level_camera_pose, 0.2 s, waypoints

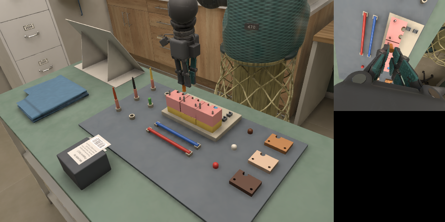R 24 424 767, 0 100 1, 70 0 72, 12. Base. Camera 618, -6 58 81, 100 10 0
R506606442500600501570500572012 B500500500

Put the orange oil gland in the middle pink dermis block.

R514606440501600500570500571007 B500500501
